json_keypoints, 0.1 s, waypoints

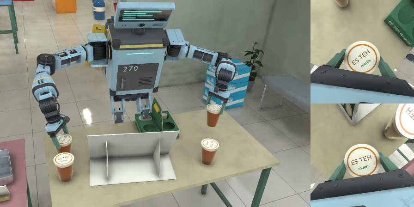R 526 -494 110, 12 24 -96, 88 -48 -1, 89. L 487 366 178, 13 -22 -97, -88 -47 -1, 90. Base. Camera 1835 -455 1073, -82 28 -50, 29 96 6
{"right": {"points": [510.9, -522.4, 225.4, 477.4, -468.0, 110.1, 573.6, -520.0, 109.5]}, "left": {"points": [471.5, 392.9, 293.8, 438.6, 340.5, 177.2, 535.5, 392.3, 178.4]}, "base": [0.0, 0.0, 0.000]}

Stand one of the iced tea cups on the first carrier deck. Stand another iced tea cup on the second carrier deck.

{"right": {"points": [510.8, -522.6, 225.4, 482.4, -470.8, 110.0, 568.6, -517.4, 109.5]}, "left": {"points": [447.5, 349.0, 303.5, 419.9, 298.7, 187.3, 506.5, 344.0, 188.3]}, "base": [0.1, 0.0, 0.000]}
